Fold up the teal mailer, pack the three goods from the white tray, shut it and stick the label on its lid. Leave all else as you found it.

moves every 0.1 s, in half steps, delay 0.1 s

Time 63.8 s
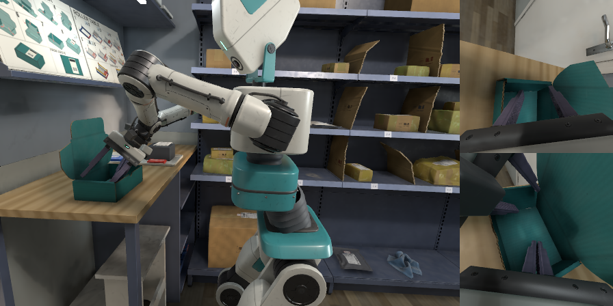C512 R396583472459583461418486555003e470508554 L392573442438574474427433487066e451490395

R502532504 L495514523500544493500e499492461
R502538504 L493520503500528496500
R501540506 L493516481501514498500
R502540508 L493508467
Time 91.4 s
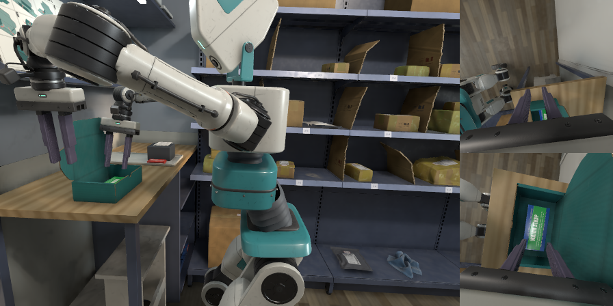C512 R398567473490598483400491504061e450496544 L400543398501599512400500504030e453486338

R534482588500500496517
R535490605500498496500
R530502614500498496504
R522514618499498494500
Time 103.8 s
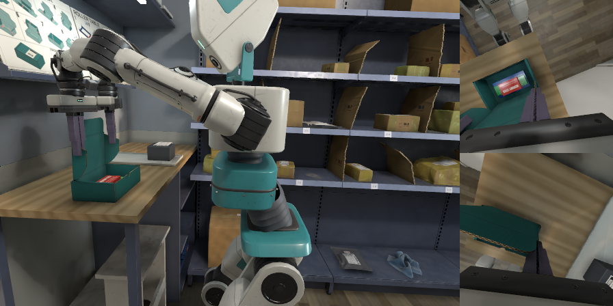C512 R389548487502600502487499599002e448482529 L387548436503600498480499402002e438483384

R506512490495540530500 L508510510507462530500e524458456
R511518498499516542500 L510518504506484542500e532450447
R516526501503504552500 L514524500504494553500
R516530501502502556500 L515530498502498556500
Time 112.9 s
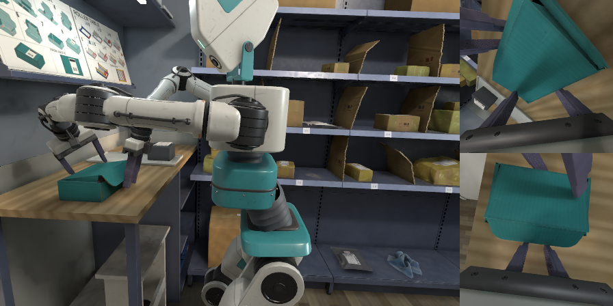C512 R413579462475597501504500600040e447482527 L375570471501579561438548439099e431509383

R476456501 L500492496526492488500e504534457
R476454501 L500494496525490487500e501530465
R468464501 L502496497516494489500
R460478503 L504500498507498493500
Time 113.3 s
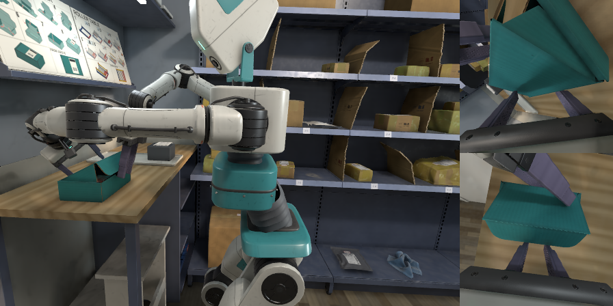C512 R408570462475597501504500600040e449480528 L374568470502566575444563446098e432515374

R472490503 L506508502497502498500
R486496503 L510516504487506506500
R493496503 L513524506481510507500
L514530504480510506500
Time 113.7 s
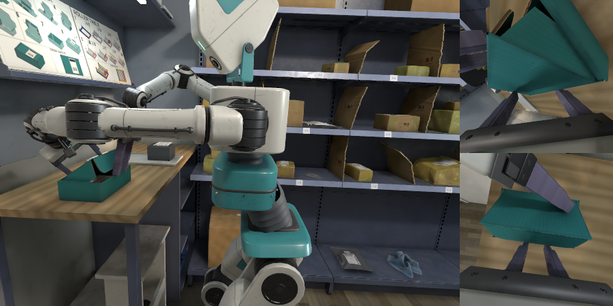C512 R405570462476597501504500600040e449481528 L374567471501567574444561445099e432515374

R493494503 L515534502481510507500
R498492503 L518538502481510507500
R518488502 L519540503482510505500
R532486502 L515534502482510505500
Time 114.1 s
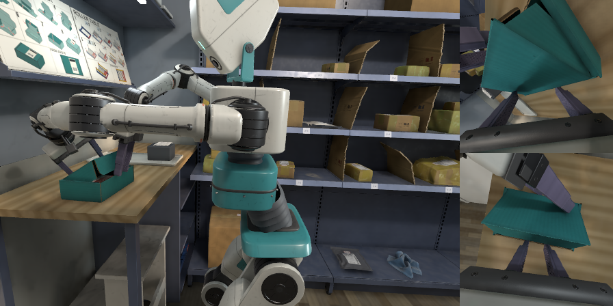C512 R407569462476597501504500600040e449480528 L375569471501573568440555442099e431513377

R523488501 L511526502480510506500
R506492502 L508522503476508504500
L506524502476506504500
L506520502481504504500
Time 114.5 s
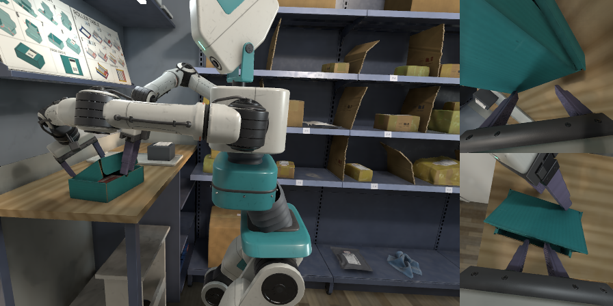C512 R412568462475597501504500600040e451478529 L376572472502581559437547438098e431511383

R496496500 L506518502482504503500
L508520503480504502500
hold
hold
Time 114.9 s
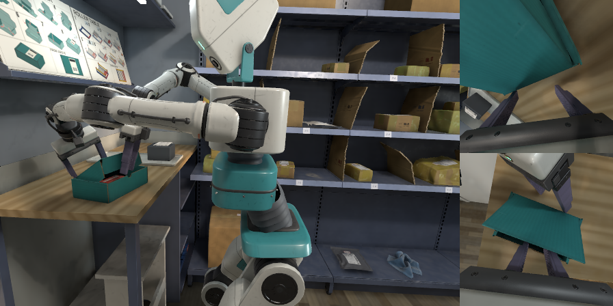C512 R412568462475597501504500600040e451478529 L376574473501587550436539434098e432509390

hold
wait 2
L528498508490514501500
L551486516483524501500
L564478522483530501500e508466531
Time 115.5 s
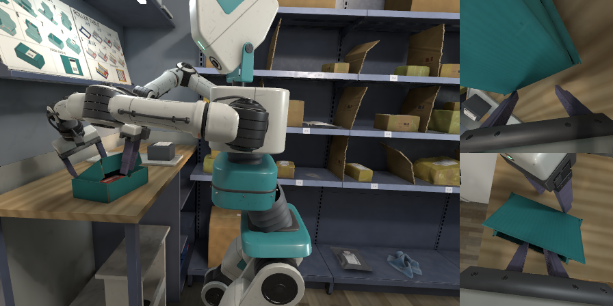C512 R412568462475597501504500600040e451478529 L377574473502588548435538434097e432508391

L563484516484530499500
L548510507490522501500
R493498503499502502500 L537534495496516502500
R498486503502512508500 L530542491
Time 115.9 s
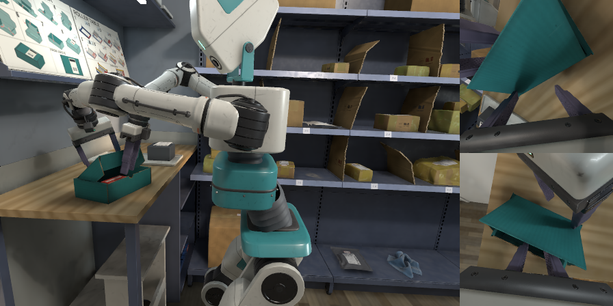C512 R412568462475597501505500600039e450478529 L387567477508591542425533443098e433502395

R501472506502520515500 L525542490491512499500
R505466508501526517500e520460484
R515472502500526512500
R548484483499516494500
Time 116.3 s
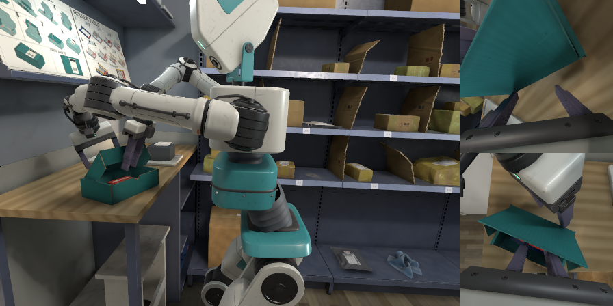C512 R414563462466594507519500598040e453472525 L390572476511590542424534445098e432504392

R576500466496504481500
R564524470496500483500
R539546484
R515560495
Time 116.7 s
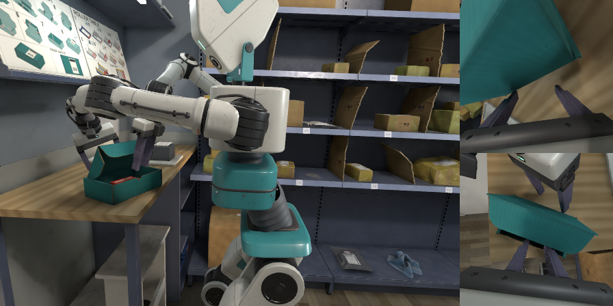C512 R426564457474596507526500597040e453470521 L391572476511591540422533446098e432503393

R503564499
R499570502e481526485
R498592503e475538487
R491504499498500499500 L493506500500500500500
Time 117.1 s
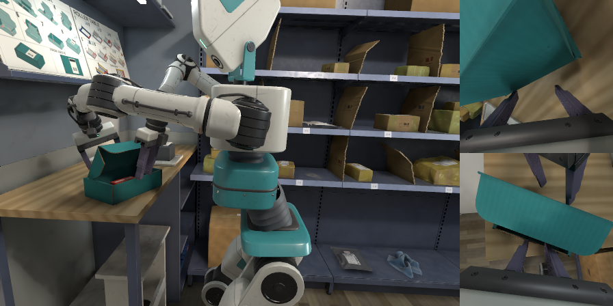C512 R428570457472596510526498596040e451472517 L391572476510591540422532446098e433503393

L496504500500500500500
R494504498
hold
hold
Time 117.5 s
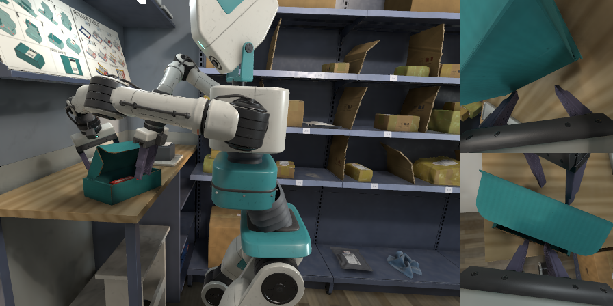C512 R428569456473596511526497596040e451472517 L390572476510591540422532446098e432503393

R497504501
R497502501
R500500500
R500498500 L498496499503500495500
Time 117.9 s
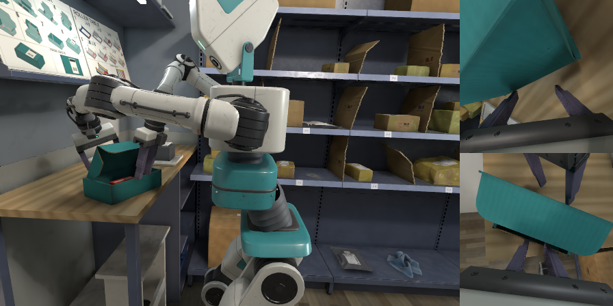C512 R428569456473596510526498596040e451472517 L390572476510591540422532446098e432503393

R504494498 L496484495511500486500
R507492493500508504500 L496474488519498477500
R509496482500530512500 L505470477527494469500
R510506478501540517500 L517472470529494466500
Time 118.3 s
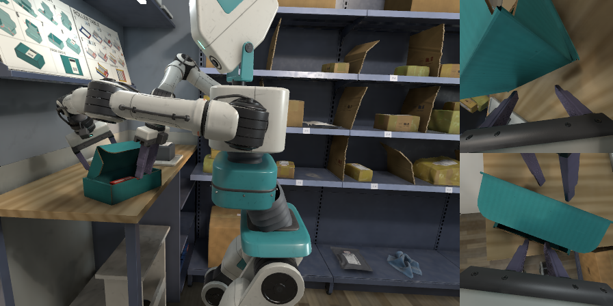C512 R428568456472595510529499596040e451471516 L390569475518586547426544448098e432507392

R502516485504526517500 L517474470527496469500
R496520495505508510500 L516484479519498477500
R494520501 L519496486
R497516501 L518504490504502500500
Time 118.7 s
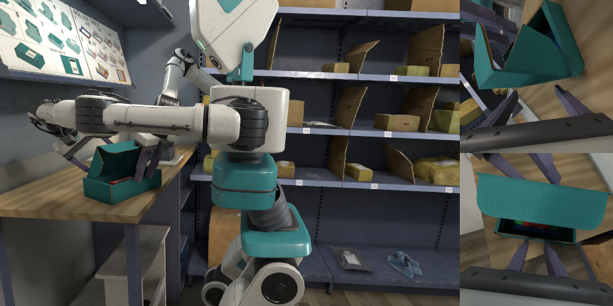C512 R429571453464592518547501588040e451469504 L393564469534570563440568457098e431513382

L512506496507508507500
L510508499512512508500
R499500502 L512512500515514507500
L510514499513514509500
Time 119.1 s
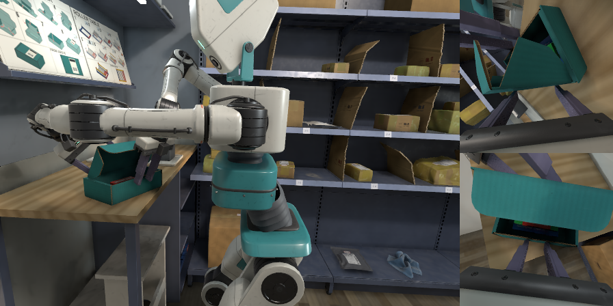C512 R429573453464592518546501589040e451470503 L396565468535567566437568464098e431516377

R499500502501500503500 L507512500513510509500
L507510500510508506500
L506508499504506505500
L503506499501504506500
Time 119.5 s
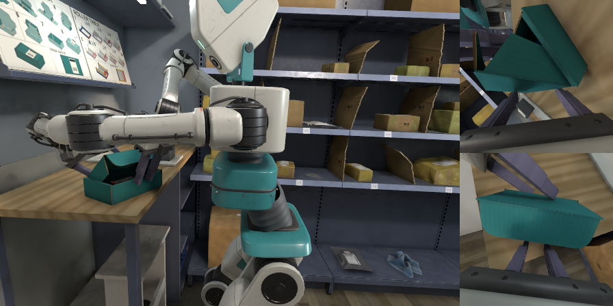C512 R429573453463591518547501589040e451470503 L398567468537562569430568476098e432520374

hold
hold
hold
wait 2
R503488495498502496500 L506500499496502500500
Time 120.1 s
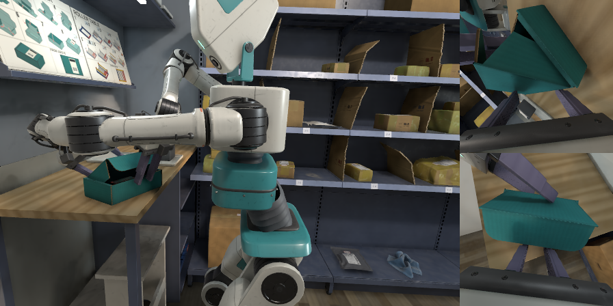C512 R429573453463591518547501589040e451470503 L398568468536562569428566478098e432520374

R508474488495502492500 L508500498494500498500
R510464488493500488500 L506502499
R509464494492500486500
R499482502494500487500
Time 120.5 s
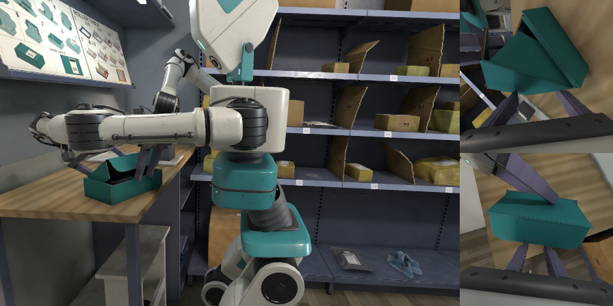C512 R430568451468594516547501588040e451469507 L399568467537564568429566476098e432519374

R486504508496500491500
R478510512497500493500
R478510512498500496500
R478508512
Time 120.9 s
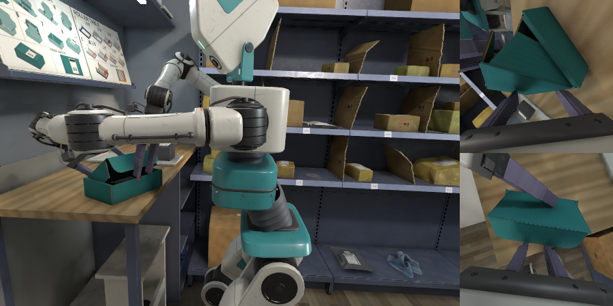C512 R429567452476596512547501588040e450472513 L399567467537563568429567476098e432519374

R478506512 L504506498498504503500
L505510496495506508500
R493500503 L506518494489508514500
R498500499 L506522494488510516500
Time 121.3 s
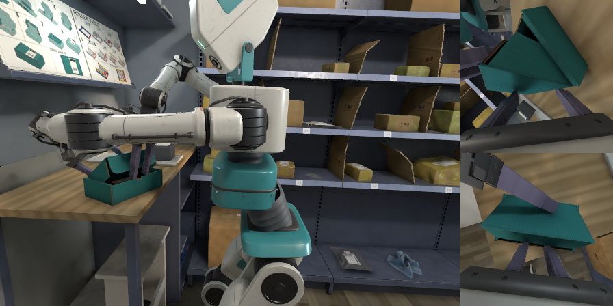C512 R425568454477597511547501588040e449473515 L399567467536565567428565476099e432519374

L505518496488510516500
R500500500 L503516495490508512500
R500500500500500500500 L503516495492506509500
R500500500 L504512498494504506500
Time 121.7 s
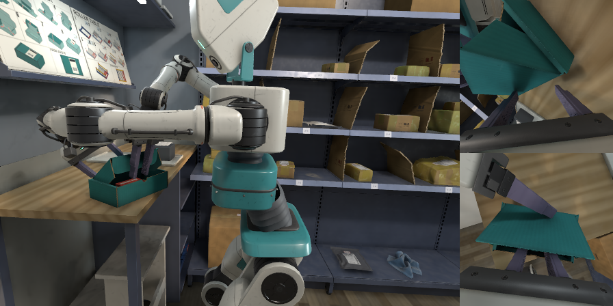C512 R425568454477597512548501588040e449473514 L400570466533573560421556475098e432516375

R500500500
hold
hold
hold
R508498503500510500510 L504506498
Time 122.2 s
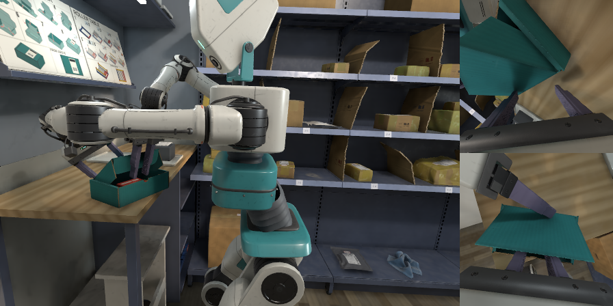C512 R425568454477597512548501588040e449473514 L400571466532575558420554475098e432516375

R519496500500520500520 L503504499
R528496489500528500500
R536496478500532500500 L500500500
R534498472502528501500
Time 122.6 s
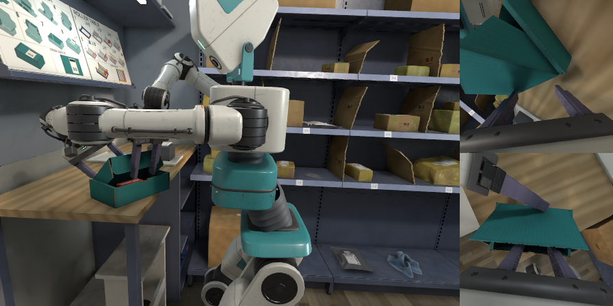C512 R430568452479597515561501579060e450472512 L400571466532575557419554475098e432516375

R531498474502522501500
R519500486500512500500
hold
R500502500
